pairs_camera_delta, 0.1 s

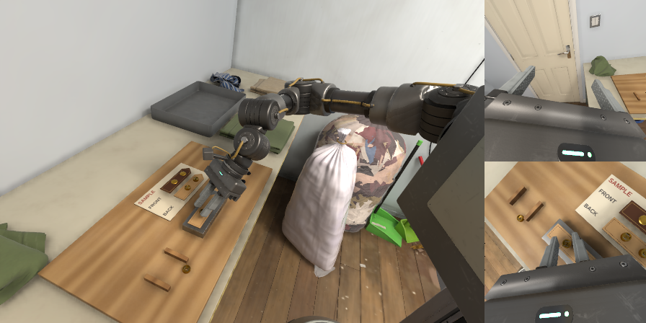R -103 119 630, -61 77 16, -54 -56 63, 26. L -28 208 -73, -97 -11 22, 24 -17 96, 110. Camera 1400, 13 -79 -60

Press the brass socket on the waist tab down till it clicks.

R: position x=+0 y=-2 z=-2 | L: position x=+0 y=+0 z=+0
